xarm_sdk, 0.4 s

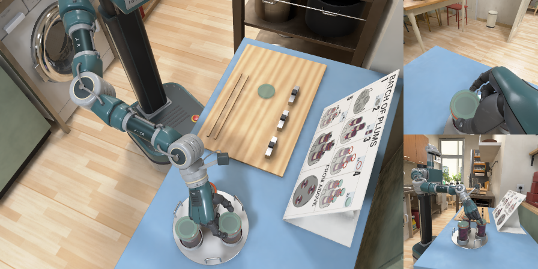R 822 -253 119, 44 32 -84, 59 -81 0, 36, tips 16 11 125, 15 80 125, 7 44 64, -10 42 58, -22 41 52. Camera 1069 -418 1052, -45 26 -85, 63 77 -10
arm.set_servo_cartesian([822.0, -252.6, 119.0, 179.9, -32.6, 36.2])
arm.set_gripper_position(320)
arm.move_thumb(15.8, 11.1, 124.8)
arm.move_index(14.9, 80.3, 125.1)
arm.move_middle(6.6, 44.1, 64.4)
arm.move_ring(-10.0, 42.1, 57.5)
arm.move_little(-21.5, 40.8, 52.5)

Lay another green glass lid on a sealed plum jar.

arm.set_servo_cartesian([822.1, -253.1, 118.9, 179.8, -32.5, 36.2])
arm.set_gripper_position(398)
arm.move_thumb(15.8, 3.9, 124.6)
arm.move_index(15.1, 88.9, 125.2)
arm.move_middle(6.6, 44.1, 66.4)
arm.move_ring(-10.3, 41.9, 57.6)
arm.move_little(-21.5, 40.8, 53.5)
